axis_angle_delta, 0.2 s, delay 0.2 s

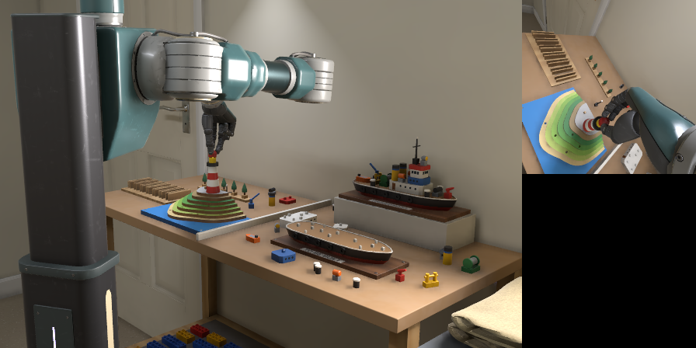R 590 4 984, -11 2 -99, 99 -1 -11, 10, tips 14 33 124, 23 57 124, 6 59 124, -10 42 58, -22 41 52. Base. Camera -962 -595 1279, 94 28 -21, 29 -96 0

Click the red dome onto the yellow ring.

position: -0.1 0.0 -0.8; rotation: 0.05 0.99 0.11 0.2; gripper: 0.0; thumb: 0.2 0.5 -0.1; index: -0.1 0.0 0.0; middle: 0.1 -0.2 0.0; ring: 0.0 -0.1 0.2; little: 0.1 0.0 0.3
base: 0.0 0.0 0.0
